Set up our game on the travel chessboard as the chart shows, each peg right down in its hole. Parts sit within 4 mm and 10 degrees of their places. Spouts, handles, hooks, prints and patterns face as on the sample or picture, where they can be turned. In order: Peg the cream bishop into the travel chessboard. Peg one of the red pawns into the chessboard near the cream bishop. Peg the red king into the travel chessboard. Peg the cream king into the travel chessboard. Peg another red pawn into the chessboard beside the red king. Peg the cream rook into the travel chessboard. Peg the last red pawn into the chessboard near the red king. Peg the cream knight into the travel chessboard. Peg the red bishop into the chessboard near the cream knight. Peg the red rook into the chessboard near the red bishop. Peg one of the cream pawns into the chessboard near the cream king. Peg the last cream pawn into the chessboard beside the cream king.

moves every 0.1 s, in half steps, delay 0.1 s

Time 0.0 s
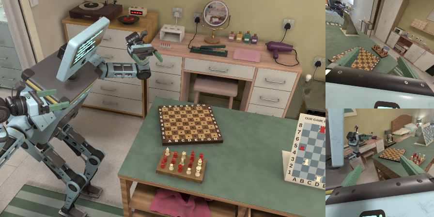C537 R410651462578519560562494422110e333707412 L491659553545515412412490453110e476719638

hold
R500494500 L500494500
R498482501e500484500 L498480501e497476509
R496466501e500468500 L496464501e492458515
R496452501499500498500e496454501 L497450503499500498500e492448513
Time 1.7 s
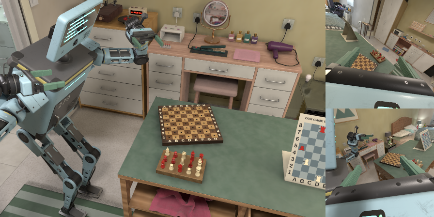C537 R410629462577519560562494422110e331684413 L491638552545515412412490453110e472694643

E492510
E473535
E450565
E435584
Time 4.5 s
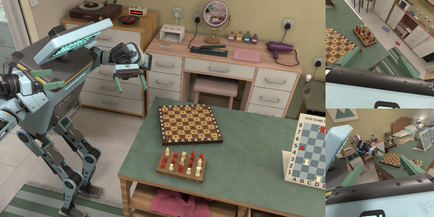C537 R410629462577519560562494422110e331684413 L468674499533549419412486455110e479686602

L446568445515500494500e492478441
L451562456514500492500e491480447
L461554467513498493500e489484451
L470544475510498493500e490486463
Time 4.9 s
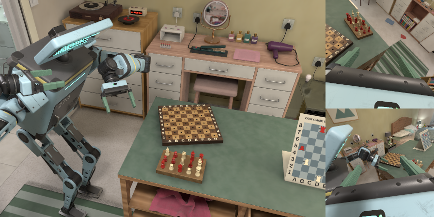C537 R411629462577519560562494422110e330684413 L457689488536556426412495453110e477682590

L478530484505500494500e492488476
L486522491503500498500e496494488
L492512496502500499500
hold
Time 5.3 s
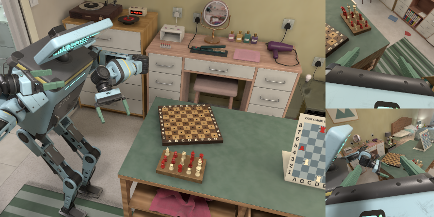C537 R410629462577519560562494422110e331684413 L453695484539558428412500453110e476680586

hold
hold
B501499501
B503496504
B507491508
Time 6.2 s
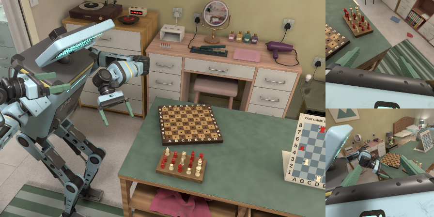C537 R419629455574519564566494425110e342684401 L460695479543558430415501448110e478680582

B526471527
B528468529
B530466530
B531465531
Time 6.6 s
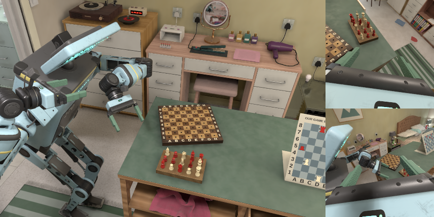C537 R435629443568519571573494432110e363684383 L474695471549558435420501441110e482680575

B531465532
B531466532
B531466531
B529468530
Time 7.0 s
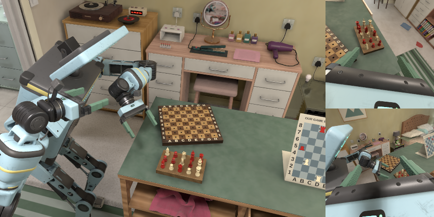C537 R454629432561519577579494439110e388684365 L490695463555558440426501433110e488680568

B527470528
B524473525
B521476521
B517480518
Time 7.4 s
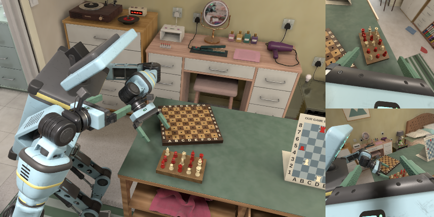C537 R470629425555519582584494445110e409684353 L503695459560558444431501427110e493680562

B513484514
B510489510
B506494506
hold
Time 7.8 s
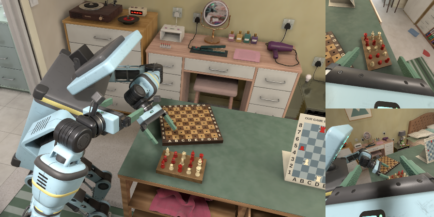C537 R477629422552519583585494448110e418684348 L509695457561558446434501425110e495680560

hold
hold
hold
hold
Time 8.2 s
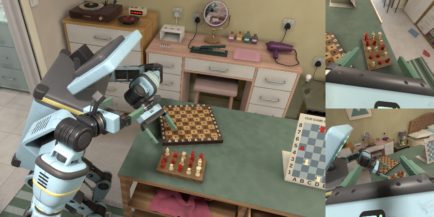C537 R476629422552519583585494448110e419684348 L508695457562558446434501425110e495680560

hold
hold
R510494491504502499500
R521488479508504498500
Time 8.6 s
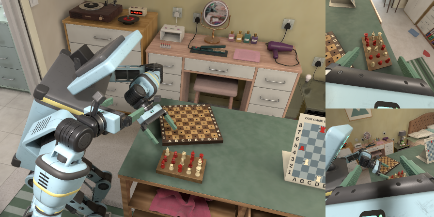C537 R477629422552519583585494448110e419684348 L509695457562558446434501425110e495680560

R535484463513506496500
R551478451517510495500
R566476438521512494500
R576480429523514494500
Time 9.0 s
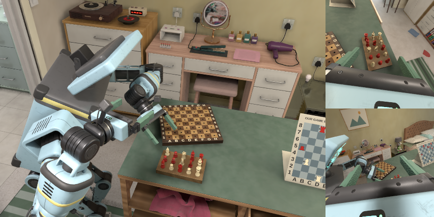C537 R486624413557508581582497443110e420687348 L509695457562558446434501425110e495680560

R581486425523516494500
R583492427522516496500
R586502430520516498500
R589508433520518498500
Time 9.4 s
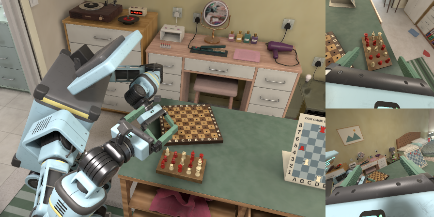C537 R504622396566492574575505434110e422688349 L509695457562558446434501425110e495680560

R591516439518518499500
R592522443515516502500e528498505
R596530448513516503500
R597536454511516503500
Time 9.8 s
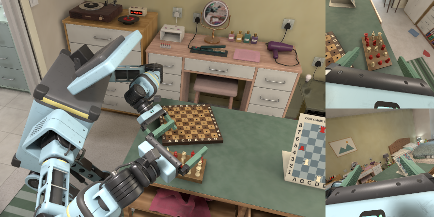C537 R527627381576483562565515425110e428689350 L509695457562558446434501425110e495680560

R597542462508516506500
R595546469507516509500
R595552477505516509500
R597556483503514510500
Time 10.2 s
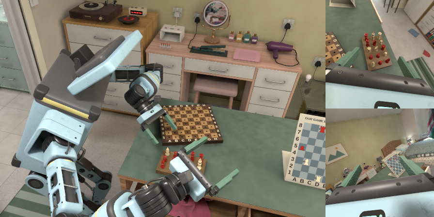C537 R546636374583484553556522420110e438692353 L509695457562558446434501425110e495680560

R595560490500514508500
R593562497498514509500
R588564504495514512500
R586562509493514512500
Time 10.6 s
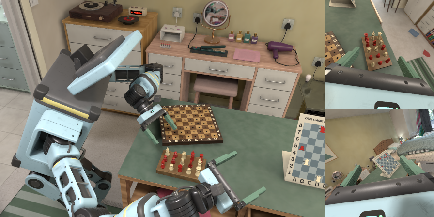C537 R566650372589490545546525415110e451694360 L509695457562558446434501425110e495680560

R579558513491512511500
R569554516490510509500
R559548517490508509500
R549542518490508507500
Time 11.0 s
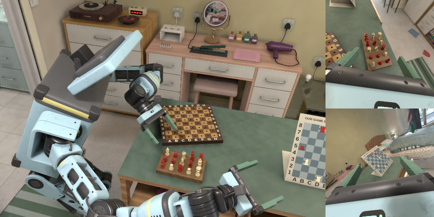C537 R584664375593501537536521409110e464694369 L509695457562558446434501425110e495680560

R537532514490506507500
R528526511491504507500
R521518509493504504500
R516516506
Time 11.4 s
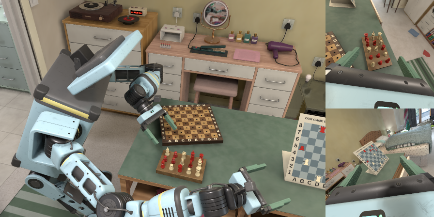C537 R591670378594508533532516406110e469692373 L509695457562558446434501425110e495680560

R509508504
R502502501498500501500
hold
hold
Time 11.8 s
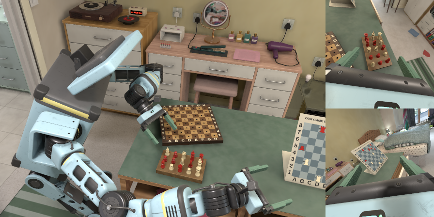C537 R592671379594508533531515406110e470692374 L509695457562558446434501425110e495680560

L502496501500498500460
L503494503501496502460
L506508507503492503460
L511530509504490505460
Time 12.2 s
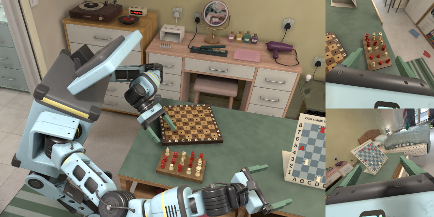C537 R592671379594508533531514406110e470692374 L509695458563559449436501423080e495679560

L510546507502490506460
L508550506501492504460
L503540503502498501472
L500528500
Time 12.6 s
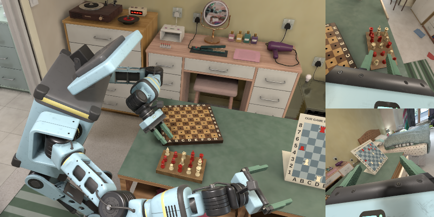C537 R592671379594508533531515406110e470692374 L511705459563561453440500420024e495685560

L498516501
L500506500
hold
hold
hold
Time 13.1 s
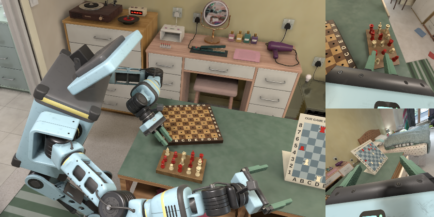C537 R592671379594508533531515406110e470692374 L511707459563561453440500420024e495686560

L501516498
L503532497499500498500
L503542497e499520502
L502544499e497520503
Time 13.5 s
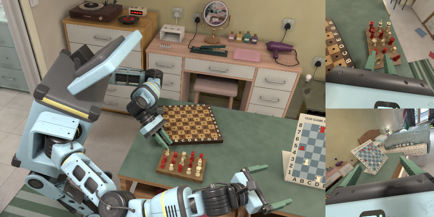C537 R592671379594508533531515406110e470692374 L512713459564561453440500420024e495689560

L500538500e497520503
L500526500
L501514502
hold
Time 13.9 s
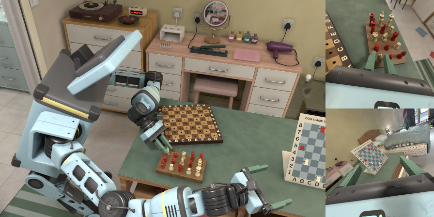C537 R592671379594508533531515406110e470692374 L512719459564561453440500420024e494693561

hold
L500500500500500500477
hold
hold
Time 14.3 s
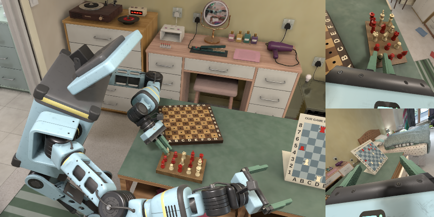C537 R592671379594508533531515406110e470692374 L512719459564561453440500420013e494693561

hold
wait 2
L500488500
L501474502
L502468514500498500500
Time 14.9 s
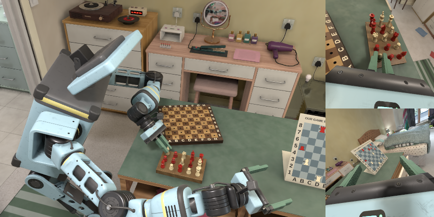C537 R592671379594508533531515406110e470692374 L512716459564561453440500420013e494691561

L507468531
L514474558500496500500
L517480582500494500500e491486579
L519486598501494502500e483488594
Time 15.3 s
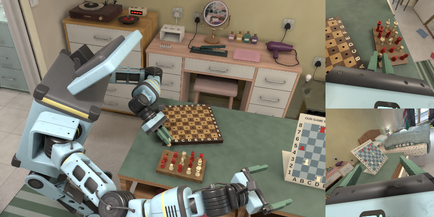C537 R592671378594508533532515406110e470692374 L514711468565561454442500418014e494689567

L521490604501494502500e474494601
L522496602500492500500e467498598
L521502596500492500500e463498589
L516506579
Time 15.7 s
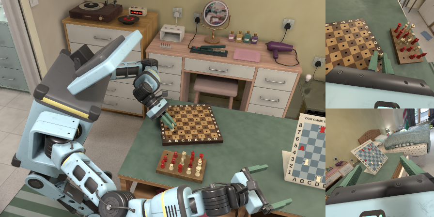C537 R592671379594508533532514406110e470692374 L519709491567561458447500415013e489687589

L513512561501496502500
L508516537
L505518517
L502514506
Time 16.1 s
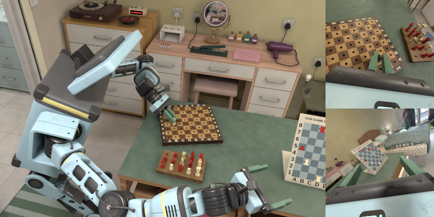C537 R592671379594508533532514406110e470692374 L521712502567562459449500414013e482689602

hold
L500502500
L500502500
hold
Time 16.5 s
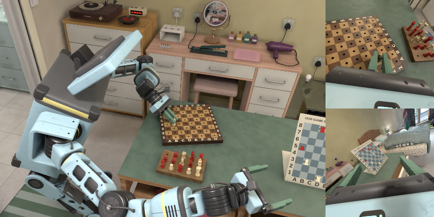C537 R592671379594508533531515406110e470692374 L521713503567562459449500414013e481690602

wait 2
L501502498
L503506495501500498500
L503508495
L501508498
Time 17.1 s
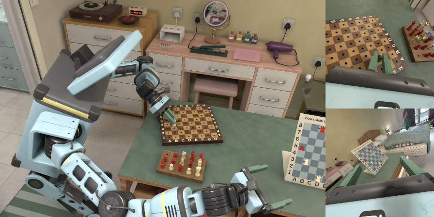C537 R592671379594508533531515406110e470692374 L522714502568561460449501414013e481691602

L501510498
L502510499
L500508500
L500510500
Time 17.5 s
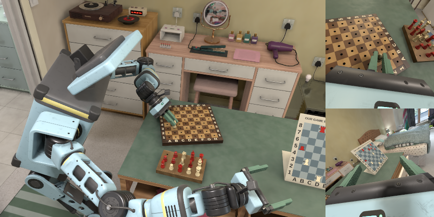C537 R592671379594508533531515406110e470692374 L522716502568561460449501414013e481692601

L500512500
L500514500
L500514500
L500514500
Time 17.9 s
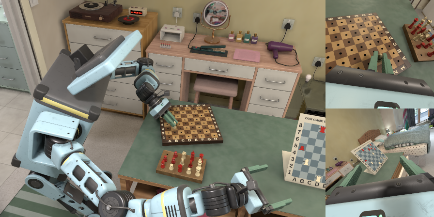C537 R592671379594508533531515406110e470692374 L522717502568561460449501414013e481693602

L500512500
L500516500
L502518499
Le500498500
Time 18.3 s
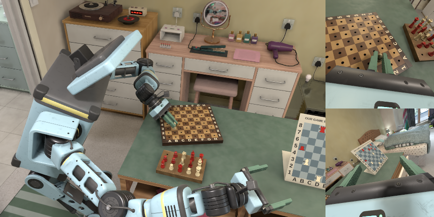C537 R592671379594508533531514406110e470692374 L522718502569560459449501414013e481694602

hold
hold
hold
L502510501
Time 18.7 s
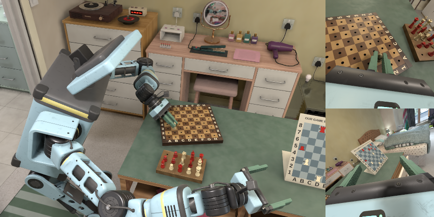C537 R592671379594508533531514406110e470692374 L522718502569560459449501414013e481693602

L502504501503500503510
L500502500503500503508
hold
L500498500
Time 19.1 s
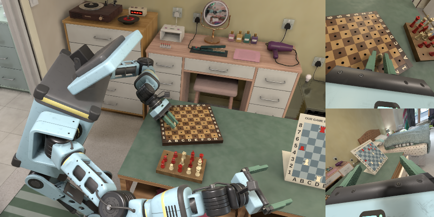C537 R593671379594508533531515406110e470692374 L522719502568561460449501414021e481693601

L500498500
L500486500
L499472498
L497454488
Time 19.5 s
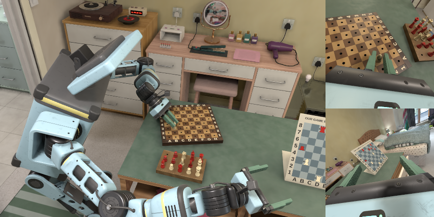C537 R592671379594508533531514406110e470692374 L522716502568562460449501414021e481692601

L495440476500502500500
L491442455500504500500e527462457
L485452433501506502500e535464438
L480468412501510502500e536474421
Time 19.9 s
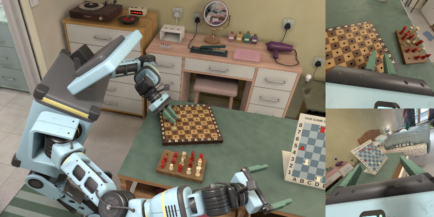C537 R592671379594508533531514406110e470692374 L520705494567562459447501415021e485685596

L476486399501512502500e535486409
L475500397501510502500e529494405
L475510397501510502500e522500402
L476512399501510502500e515502406
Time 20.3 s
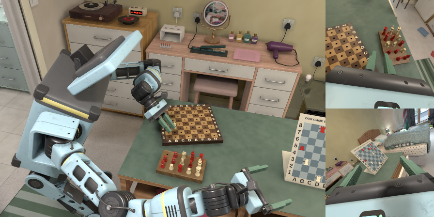C537 R592671379594508533531515406110e470692374 L515702473563563454440501420021e493681576

L478518406501510502500e509504412
L482518422501510502500e503506431
L485520440e500510448
L490520463500504500500
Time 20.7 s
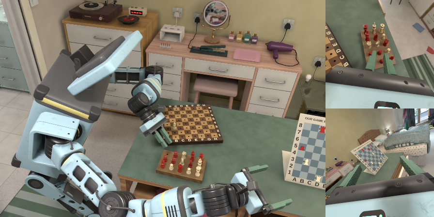C537 R592671379594508533531514406110e470692374 L510707452558565451435501424021e495682555

L495520483
L498514494
L500506500
hold
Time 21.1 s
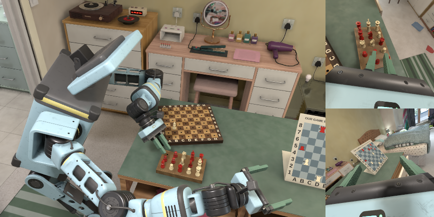C537 R592671379594508533531515406110e470692374 L509709450558565450434501425021e495684553

L500502500
L500502500
hold
hold
L498512501
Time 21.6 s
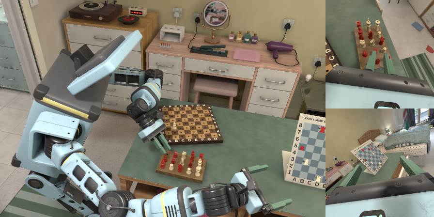C537 R592671379594508533531515406110e470692374 L509710450558565450434501425021e495684553

L498526501500502500500
L500536500
L500538500
L498532501
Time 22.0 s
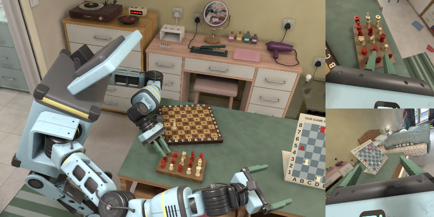C537 R592671379594508533531515406110e470692374 L509717450557565449433501426021e495689553

L500520500
hold
L500502500
L500500500500500500479
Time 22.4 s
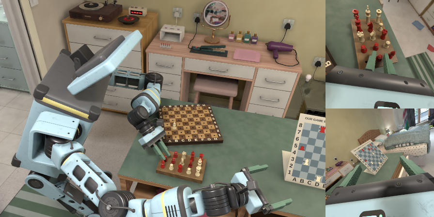C537 R592671379594508533531515406110e470692374 L509719450557565449433501426021e494691554

hold
hold
hold
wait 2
L500488500
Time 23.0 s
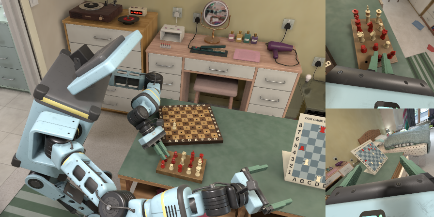C537 R592671379594508533531515406110e470692374 L509719450557564449433501426012e494691554

L499474502
L499466513e503474512
L502464531
L504470557
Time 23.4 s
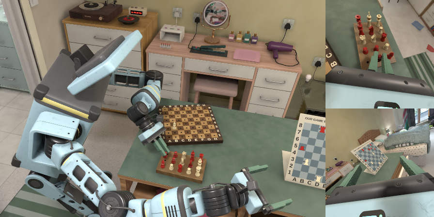C537 R592671378594508533531515406110e470692374 L509714452557564449433501426012e495688555

L504478582
L507484598e489492601
L506492604500498500500e481494603
L504498605e472500608
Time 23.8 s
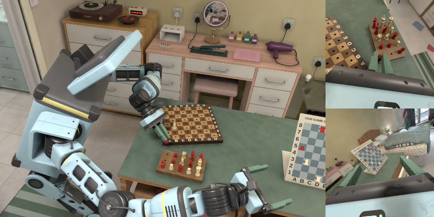C537 R592671379594508533532514406110e470692374 L510709471557564449433501426012e494685571

L505502607e462502608
L507502606e452502609
L505506607e441502608
L505506600500498500500e435502601
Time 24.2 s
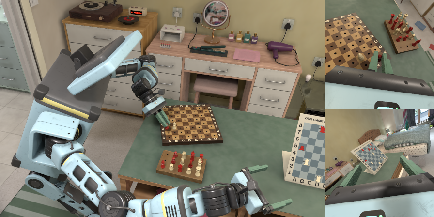C537 R592671379594508533532515406110e470692374 L512710494558564450434501425012e485685596

L506510594e431502588
L503514578
L504514559
L501516535
